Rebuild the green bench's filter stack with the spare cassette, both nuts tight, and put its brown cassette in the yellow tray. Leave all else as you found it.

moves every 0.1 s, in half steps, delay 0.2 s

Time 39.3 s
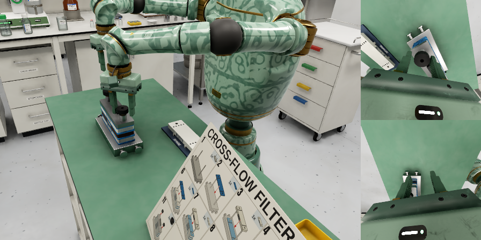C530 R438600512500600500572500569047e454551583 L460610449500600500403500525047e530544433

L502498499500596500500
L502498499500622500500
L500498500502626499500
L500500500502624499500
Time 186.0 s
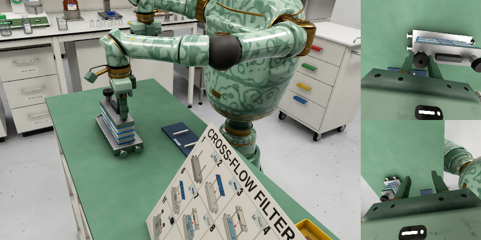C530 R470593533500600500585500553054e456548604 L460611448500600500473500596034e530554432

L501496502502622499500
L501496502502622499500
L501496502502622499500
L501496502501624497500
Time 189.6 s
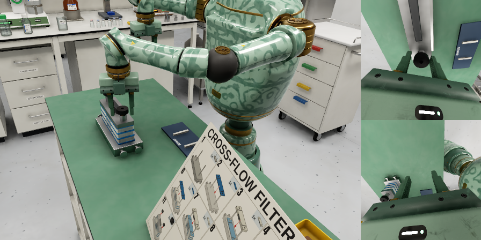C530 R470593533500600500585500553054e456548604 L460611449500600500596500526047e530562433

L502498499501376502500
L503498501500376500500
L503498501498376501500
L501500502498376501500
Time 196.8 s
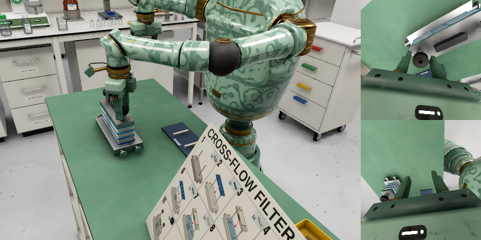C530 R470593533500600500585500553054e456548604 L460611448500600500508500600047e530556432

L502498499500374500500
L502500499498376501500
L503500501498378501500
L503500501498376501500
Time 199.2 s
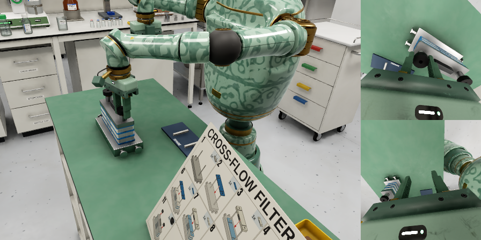C530 R470593533500600500585500553054e456548604 L460611448500600500435500576035e530551432

L501498502502614499500
L501496502502612499500
L501496502502614499500
L501496502502614499500
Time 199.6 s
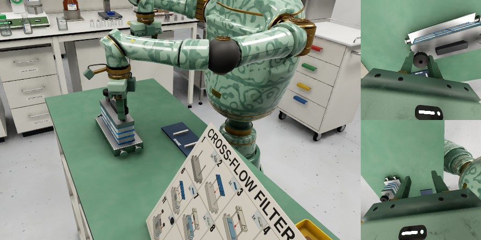C530 R470592533500600500585500553054e456548604 L460611448500600500510500600035e530556432

L501496502502614499500
L499496503502614499500
L499496503502612499500
L498496501502614499500
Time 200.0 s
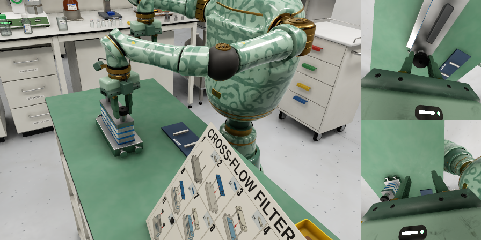C530 R470593533500600500585500553054e456548604 L460611448500600500579500561035e530561432

L498496501502598499500
L498496501502568499500
L498496501500546500500
L498496501500540500500
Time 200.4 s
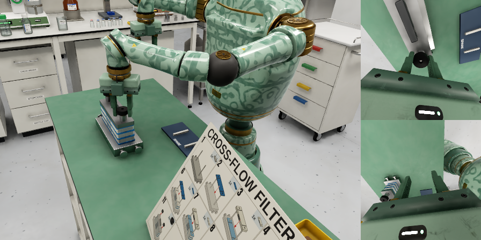C530 R470592533500600500585500553054e456548604 L460612448500600500599500489034e530565433

L498496501499538498500
L498496501499538498500
L498496501500534500500
L498496501500528500500
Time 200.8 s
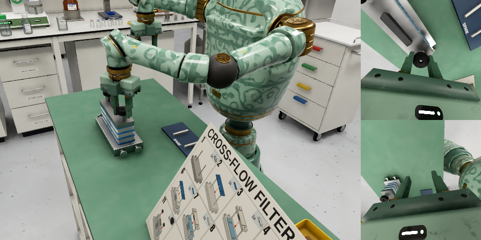C530 R470592533500600500585500553054e456548604 L460612448500600500591500460034e530567434

L499496503500522500500
L499496503500518500500
L499496503500518500500
L499496503500518500500
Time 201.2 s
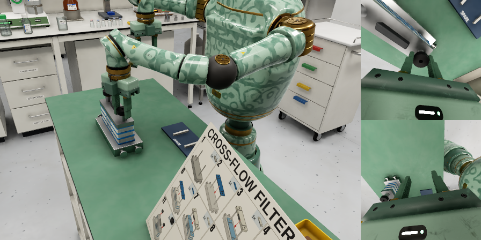C530 R470592533500600500585500553054e456548604 L460612448500600500581500442034e530568434

L499496503500526500500
L499496503500538500500
L499496503500548500500
L499496503500554500500
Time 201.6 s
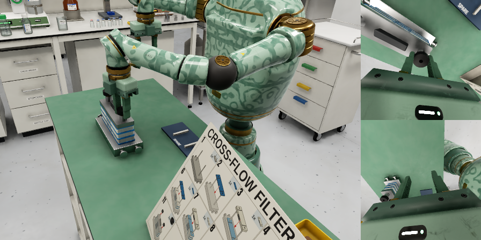C530 R470593533500600500585500553054e456548604 L460612448500600500571500430033e530569434

L501496502500548500500
L501496502500532500500
L501496502500522500500
L501496502500520500500
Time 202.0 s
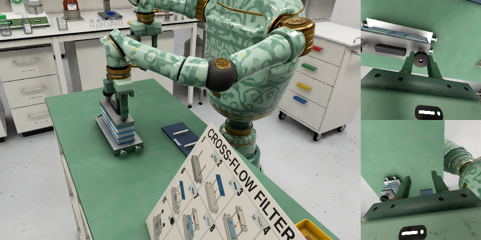C530 R470593533500600500585500553054e456548604 L460612448500600500544500410033e530570435

L501496502500520500500
L501496502499520498500
L501496502499520498500
L501496502500518500500
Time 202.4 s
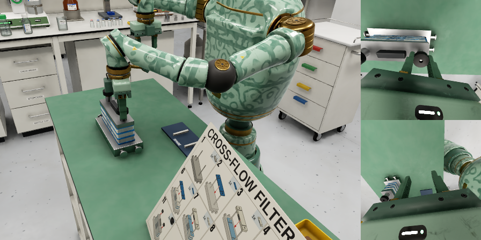C530 R470593533500600500585500553054e456548604 L460612448500600500530500405033e530571435

L501496502500518500500
L501496502500520500500
L501496502500520500500
L501496502500520500500
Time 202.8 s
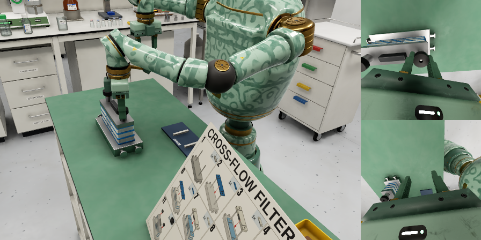C530 R470593533500600500585500553054e456548604 L460612448500600500518500402032e530571436

L501496502500526500500
L501496502500540500500
L501496502499544498500
L501496502499534498500
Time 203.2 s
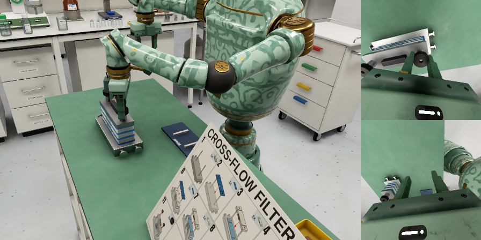C530 R470593533500600500585500553054e456548604 L460612448500600500504500400032e530572436

L500496500500524500500
L503498501500494500500
L503498501500488500500
hold
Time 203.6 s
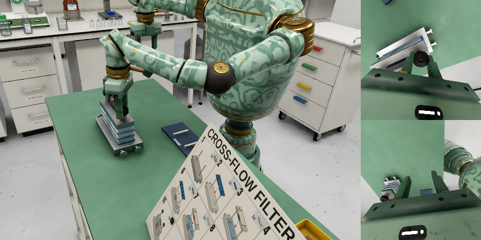C530 R470593533500600500585500553054e456548604 L460612448500600500482500402033e529573437

hold
hold
L503498501500498500521
hold
hold
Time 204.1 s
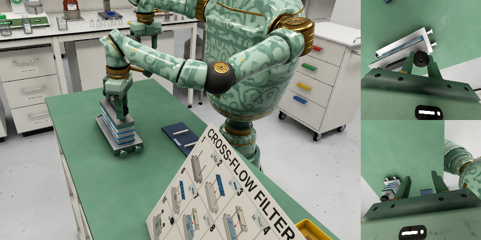C530 R470593533500600500585500553054e456548604 L460612448500600500487500401033e529573437

hold
L500490500
L500466500
L511446499500498500500
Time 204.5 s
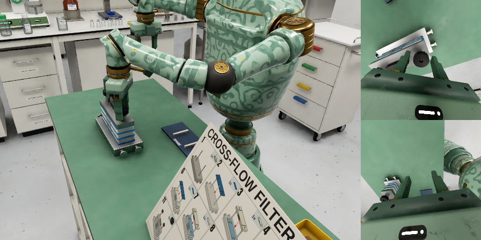C530 R470593533500600500585500553054e456548604 L460612448500600500487500401054e530573436

L533442500500494500500
L562452500500488500500
L592468498500482500500
L613478500500480500500
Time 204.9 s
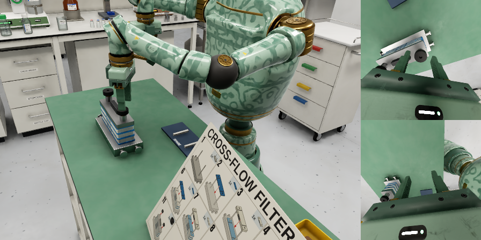C530 R470593533500600500585500553054e456548604 L464601449500600500490500400054e531567433

L623484502502478499500
L623484502501476497500
L623486502503476496500
L621484503503478496500
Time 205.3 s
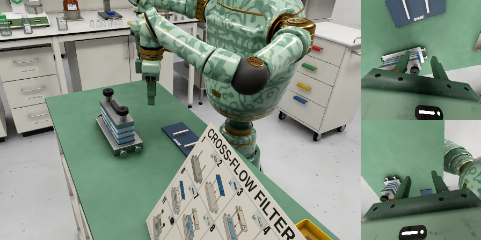C530 R470593533500600500585500553054e456548604 L486597449498600499505500400054e546563417

L616484503503478496500
L602486500501480497500
L580490500501484497500
L554494501500490496500
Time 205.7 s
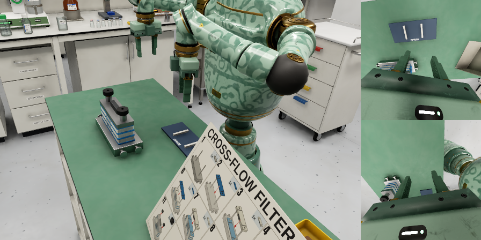C530 R470593533500600500585500553054e456548604 L510594449498600500521500402054e564557407

L527496501
hold
hold
hold
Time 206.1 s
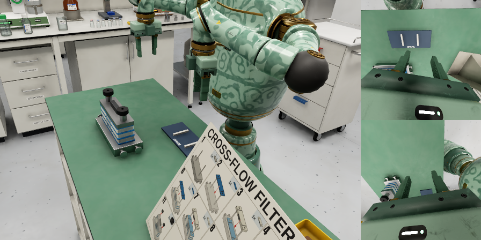C530 R470593533500600500585500553054e456548604 L519593449500600500527500404054e573554404

hold
hold
hold
hold
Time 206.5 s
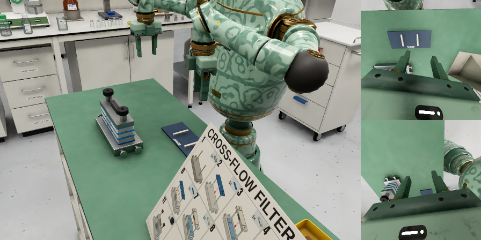C530 R470592533500600500585500553054e456548604 L519593449500600500527500404054e573554404

hold
hold
hold
hold
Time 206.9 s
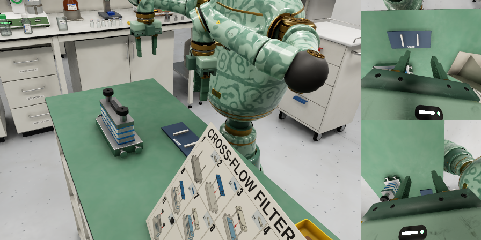C530 R470592533500600500585500553054e456548604 L519593449500600500527500404054e573554404

done
